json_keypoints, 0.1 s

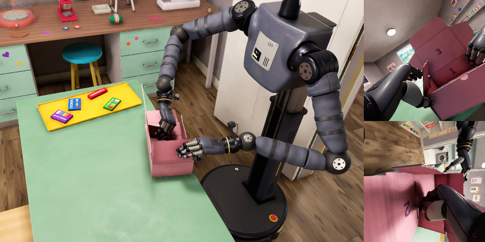R 522 -56 870, 59 19 -78, -30 95 0, 0, tips 25 48 120, 20 61 126, 4 52 122, -12 54 122, -28 56 109. L 494 158 947, 64 -22 -74, -72 18 -67, 68, tips 14 -9 126, 20 -93 128, 4 -91 125, -13 -94 122, -28 -95 107. Base. Camera 943 916 1853, -36 -67 -64, -91 42 7
{"right": {"points": [450.9, -79.1, 963.8, 525.1, -66.0, 869.9, 519.0, -46.9, 869.9], "thumb": [24.9, 48.5, 119.9], "index": [19.9, 60.7, 125.6], "middle": [4.2, 52.2, 121.7], "ring": [-12.3, 54.0, 121.9], "little": [-27.7, 55.7, 109.5]}, "left": {"points": [417.9, 184.5, 1035.7, 462.6, 166.1, 917.3, 525.9, 149.9, 976.7], "thumb": [14.1, -8.8, 126.1], "index": [19.6, -93.1, 127.7], "middle": [3.9, -91.2, 125.3], "ring": [-12.6, -94.3, 121.7], "little": [-28.2, -95.3, 106.9]}, "base": [0.0, 0.0, 0.000]}

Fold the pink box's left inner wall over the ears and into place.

{"right": {"points": [448.8, -78.4, 948.7, 521.4, -64.7, 853.6, 515.0, -45.7, 853.6], "thumb": [19.2, 66.3, 110.8], "index": [20.3, 42.0, 118.6], "middle": [4.3, 51.2, 121.6], "ring": [-12.3, 53.9, 121.8]}, "left": {"points": [425.9, 188.1, 1035.1, 465.9, 164.8, 915.5, 529.2, 141.2, 975.4], "thumb": [15.6, -6.3, 125.3], "index": [20.7, -95.4, 126.8], "ring": [-12.6, -92.9, 121.8], "little": [-27.6, -93.6, 107.5]}}
